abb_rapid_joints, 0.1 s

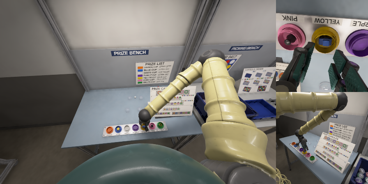R joints 102 31 40 136 48 63 -46, 488 -129 66, 25 -8 -96, 29 96 0, 40. Torso joints 837. Base. Camera 130 -14 827, 69 -12 -71, -17 -99 0
MoveAbsJ [102.0,31.5,39.5,136.0,48.5,62.8,-46.4], vmax, fine, tool0;
g_MoveTo 40.0;
Set_torso [837.2];
Set_base [0.0,0.0,0.0];

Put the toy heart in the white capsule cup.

MoveAbsJ [102.6,31.5,39.6,136.3,49.0,62.8,-46.6], vmax, fine, tool0;
Set_base [0.1,0.1,0.0];
